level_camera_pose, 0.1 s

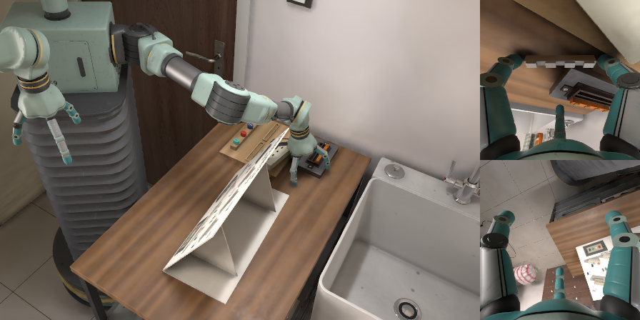R -404 678 746, 0 100 0, 99 0 13, 142, tips 0 -82 147, 71 41 147, -71 41 147. L 272 978 983, 26 97 -1, -42 13 90, 126, tips 0 71 147, 62 -36 147, -61 -36 147. Base. Camera 1853, 4 70 72, 100 -6 0
R399669436500600500599500513142t500500500i500500500m500500500 L568744496526597499458513590126t500500500i500500500m500500500 B500500500

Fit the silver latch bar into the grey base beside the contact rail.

L568744496526597499458513590103t500488500i491506500m510506500
